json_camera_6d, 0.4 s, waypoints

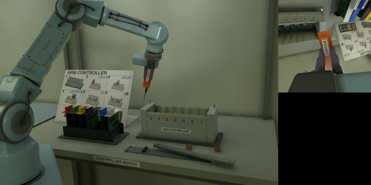R 44 -67 1183, -12 81 57, -98 -19 7, 13. Camera 482, -5 -97 -23
{"arm": {"position": [0.044, -0.067, 1.183], "rotation": [-0.161, 0.553, -0.817, -0.980, -0.189, 0.065], "gripper": 0.013}}

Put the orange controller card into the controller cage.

{"arm": {"position": [0.062, -0.090, 1.209], "rotation": [-0.313, 0.171, -0.934, -0.949, -0.107, 0.298], "gripper": 0.000}}
